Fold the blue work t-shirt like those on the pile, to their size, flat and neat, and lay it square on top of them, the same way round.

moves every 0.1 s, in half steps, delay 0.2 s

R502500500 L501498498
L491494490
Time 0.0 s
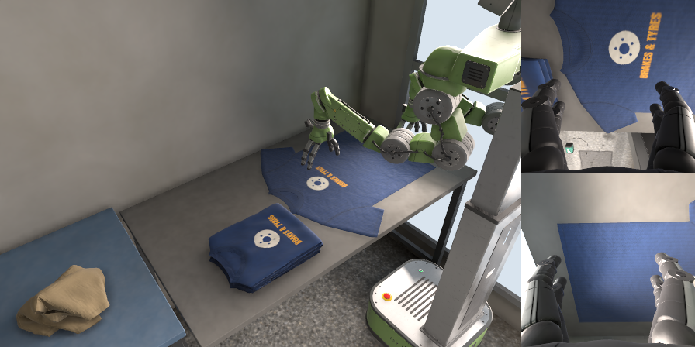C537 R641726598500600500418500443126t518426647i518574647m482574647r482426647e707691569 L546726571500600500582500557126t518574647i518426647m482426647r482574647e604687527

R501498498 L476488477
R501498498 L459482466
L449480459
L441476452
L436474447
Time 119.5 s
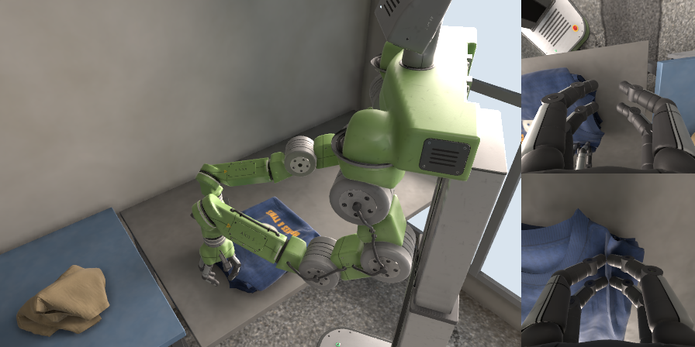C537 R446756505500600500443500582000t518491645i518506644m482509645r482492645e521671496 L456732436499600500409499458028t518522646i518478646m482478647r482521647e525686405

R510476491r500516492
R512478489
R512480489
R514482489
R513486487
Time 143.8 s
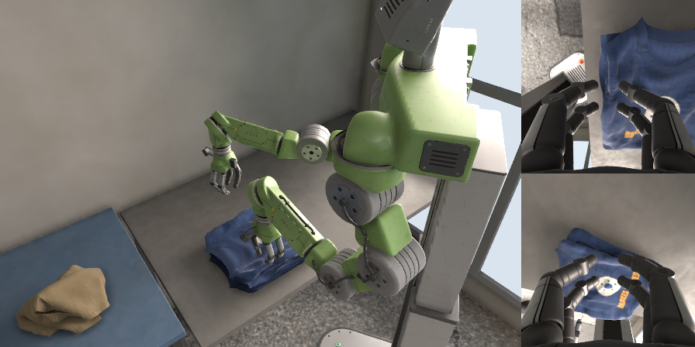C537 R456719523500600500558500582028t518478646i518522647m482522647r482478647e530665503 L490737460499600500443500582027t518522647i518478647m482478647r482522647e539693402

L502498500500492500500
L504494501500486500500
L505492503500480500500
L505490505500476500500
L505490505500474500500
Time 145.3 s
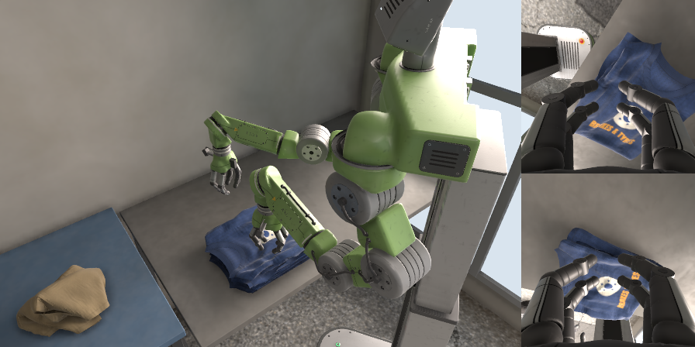C537 R457719523500600500558500582028t518478646i518522647m482522647r482478647e530665503 L492730464499600500404499527027t518522647i518478647m482478647r482522647e538686404

L506484507500462500500
L506486507500462500500
L506486507500462500500
L506486507500464500500
L506486507500464500500
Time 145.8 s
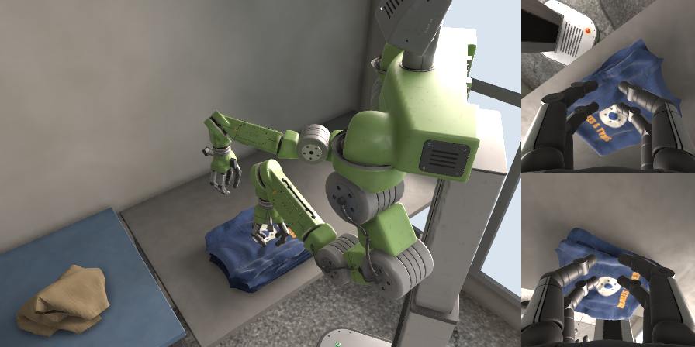C537 R457719523500600500558500582028t518478646i518522647m482522647r482478647e530665503 L493727466499600499400499493027t518522647i518478647m482478647r482522647e537682405

L506486507502466500500
L505486505502466500500
L505488505500468500500
L505488505500470500500
L505490505500474500500
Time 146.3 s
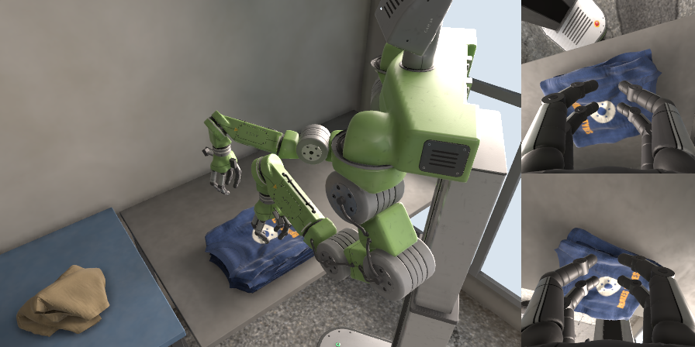C537 R457719523500600500558500582028t518478646i518522647m482522647r482478647e530665503 L494724468500600500407500463027t518522647i518478647m482478647r482522647e537678406

L505490505500476500500
L505490505500478500500
L505492503500482500500
L502496501500488500500
hold
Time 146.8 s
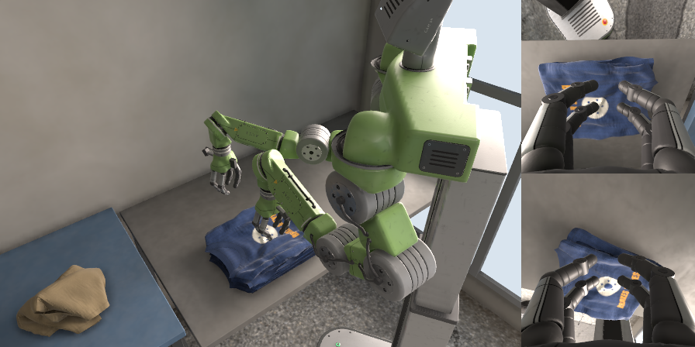C537 R457719523500600500558500582028t518478646i518522647m482522647r482478647e530665503 L495721469500600500417500444027t518522647i518478647m482478647r482522647e536676406

hold
hold
R505504497500502502500
R511510495500504502500
R515514494500506500500
R517516494500506500500
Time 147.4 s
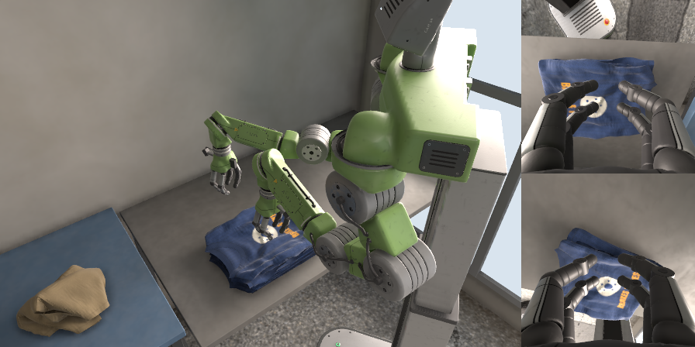C537 R457720523500600500558500581028t518478646i518522647m482522647r482478647e532667502 L495721469500600499418500442027t518522647i518478647m482478647r482522647e536676407

R517518494500506500500
R519522493500508500500
R519522493500510500500
R519526493500510500500
R519526493500508500500
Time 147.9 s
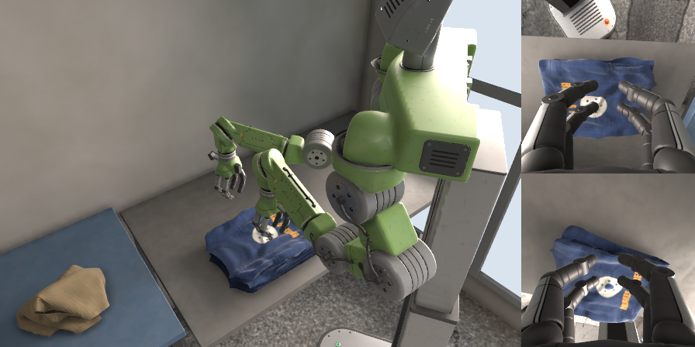C537 R461725522500600500563500577028t518478646i518522647m482522647r482478647e536671501 L495721469500600499418500443027t518522647i518478647m482478647r482522647e536676407

R521528493500508500500
R521530493500510500500
R519530493500512500500
R519530493500510500500
R519530493500510500500
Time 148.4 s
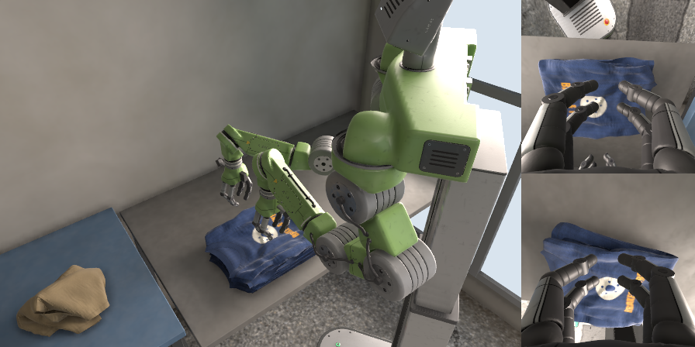C537 R466732520500600500570500572028t518478646i518522647m482522647r482478647e541676500 L495721469500600499418500443027t518522647i518478647m482478647r482522647e536676407

R519530493500510500500
R521530493500508500500
R519530492500508500500
R517532492500508500500
R511530495500508500500
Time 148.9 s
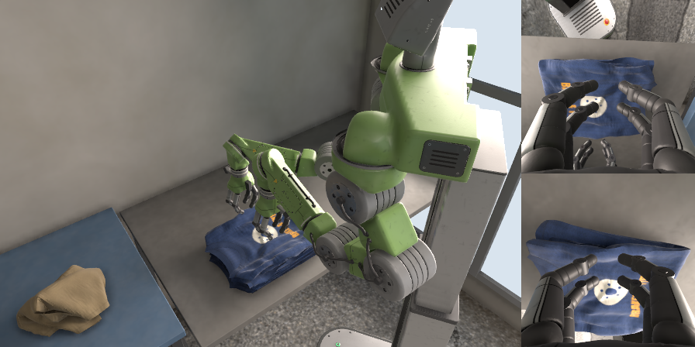C537 R470740519500600500576500565028t518478646i518522647m482522647r482478647e545681498 L495721469500600499418500443027t518522647i518478647m482478647r482522647e536676407

R506530499500506500500
R500528500
R500528502
R499524504
R497520507
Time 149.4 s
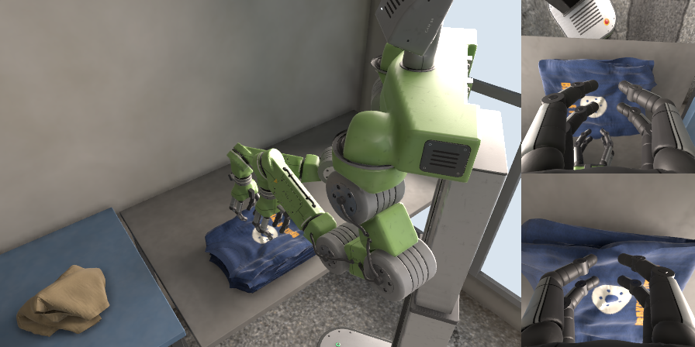C537 R472748518500600500579500562028t518478646i518522647m482522647r482478647e546684498 L495721469500600499418500443027t518522647i518478647m482478647r482522647e536676407

R496516509
R494510510
R497506505
hold
hold
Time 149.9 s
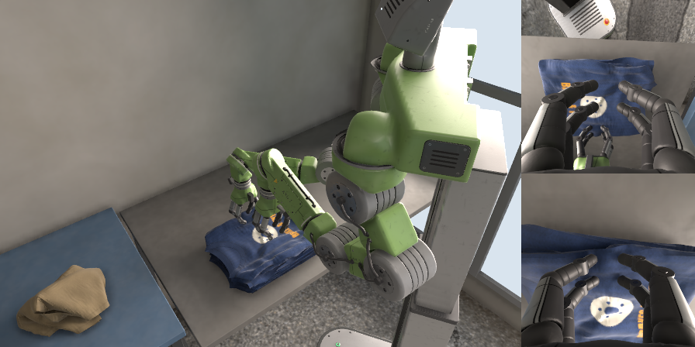C537 R470753520500600500579500562028t518478646i518522647m482522647r482478647e544685499 L495721469500600499418500443027t518522647i518478647m482478647r482522647e536676407

R502498500
hold
R500500500
R499504502
R499508502
R499508502
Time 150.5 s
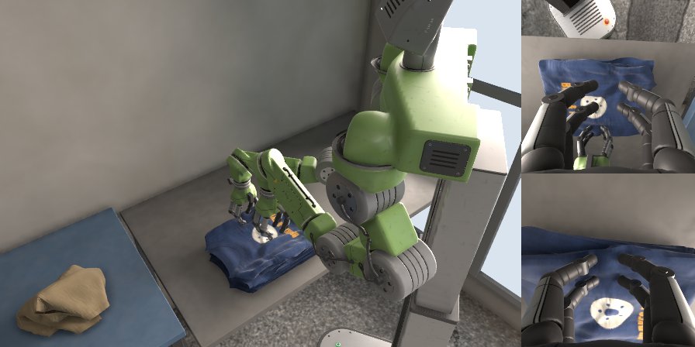C537 R470754521500600500579500562028t518478646i518522647m482522647r482478647e544685499 L495721469500600499418500443027t518522647i518478647m482478647r482522647e536676407

R500508502
Rt500501500
R502502500
hold
Rt500500501
hold
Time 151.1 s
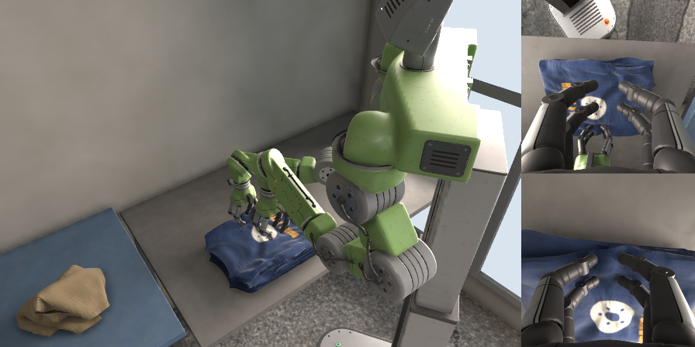C537 R470755521500600500579500562027t518478647i518522646m482521646r482478647e544685500 L495721469500600499418500443027t518522647i518478647m482478647r482522647e536676407

Rm500501500
hold
Ri500501500
R502498500
R502490500t500500499
R502482500
R502476500
R502472500
R502472500
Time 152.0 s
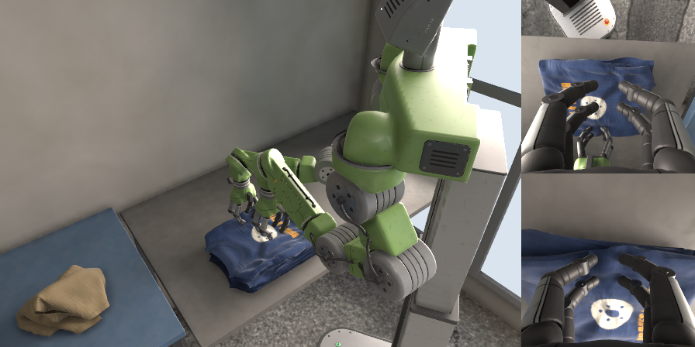C537 R470752521500600500579500562028t518478646i518522646m482522646r482478647e544684500 L495721470500600499418500443027t518522647i518478647m482478647r482522647e536676407

R498472499i500499500
R496474499
R489474496
R485478495
R482482494
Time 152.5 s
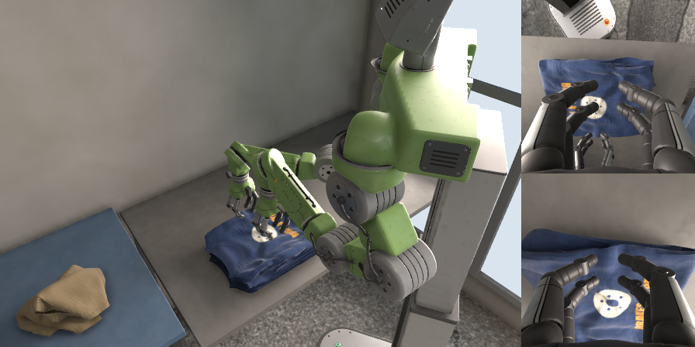C537 R469745521500600500579500562027t518478646i518522646m482522646r482478647e543682500 L495721469500600499418500443027t518522647i518478647m482478647r482522647e536676407

R484488493
R486490495
hold
R500496498
hold
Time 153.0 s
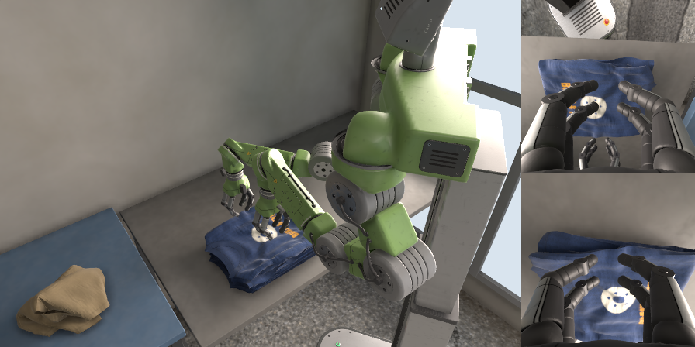C537 R464742520500600500579500562027t518478646i518521646m482522646r482478647e539680500 L495721469500600499418500443027t518522647i518478647m482478647r482522647e536676407

hold
L506504501t500505500i500495500m500495500r500505500
L511510502t500508500i500493500m500492500r500508500
L515514503t500506500
L517516502i500496500
L517518504m500499500r500501500
